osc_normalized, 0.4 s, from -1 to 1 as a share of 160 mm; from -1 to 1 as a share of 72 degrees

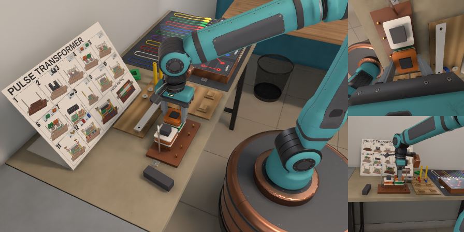R 527 -17 75, 0 0 -100, 88 -48 0, 55. Camera 575 638 726, -5 -71 -70, -100 8 0

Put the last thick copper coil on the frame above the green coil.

[-0.003, 0.000, 0.002, 0.000, 0.000, 0.000, -0.26]
